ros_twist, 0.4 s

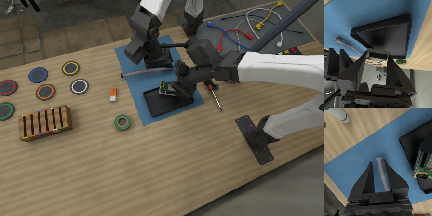R 255 -117 847, -33 9 -94, 31 95 -2, 31. L 278 7 851, 53 -33 -78, 53 85 0, 54. Camera 498 249 1438, -20 -30 -93, -92 38 8

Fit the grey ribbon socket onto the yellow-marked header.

right_twist: {linear: {x: -0.014, y: -0.001, z: -0.039}, angular: {x: 0.02, y: -0.02, z: 0.04}}
right_gripper: {position: 0.031}
left_twist: {linear: {x: 0.000, y: 0.000, z: 0.000}, angular: {x: 0.00, y: 0.00, z: 0.00}}
left_gripper: {position: 0.050}
